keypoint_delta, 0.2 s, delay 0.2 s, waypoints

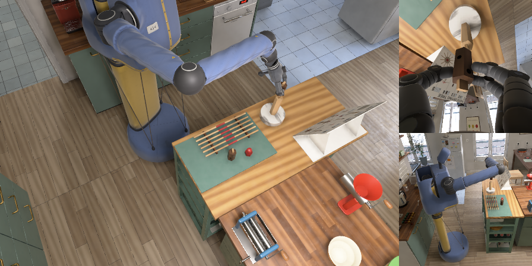R 473 1233 1012, 48 88 0, 13 -7 99, 32, tips 0 -33 160, 15 21 159, -15 21 160. Base. Camera 2419, 2 86 50, 100 -3 0

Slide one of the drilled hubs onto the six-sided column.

R515526517504499516500501488t500510497i500491495m500492496 B500500500
